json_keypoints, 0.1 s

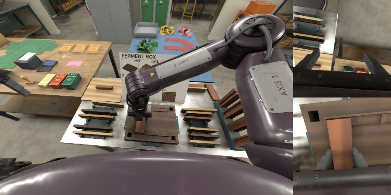R 339 32 59, 0 0 -100, -7 -100 0, 47. L 343 503 289, 0 0 -100, 0 100 0, 110. Base. Head 0 55. Camera 126 3 571, 57 0 -82, 0 -100 0
{"right": {"points": [338.5, 32.1, 179.4, 341.1, 65.1, 59.3, 336.2, -1.9, 59.5]}, "left": {"points": [343.2, 503.7, 409.2, 342.9, 568.5, 289.1, 342.8, 438.5, 289.3]}, "base": [0.0, 0.0, 0.000], "head": [-0.001, 0.961]}

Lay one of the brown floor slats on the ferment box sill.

{"right": {"points": [338.0, 30.9, 178.5, 341.4, 72.3, 58.6, 335.4, -9.7, 58.3]}, "left": {"points": [343.1, 503.7, 409.2, 342.8, 568.5, 289.0, 342.7, 438.5, 289.3]}, "base": [-0.1, -0.2, 0.000], "head": [0.001, 0.961]}
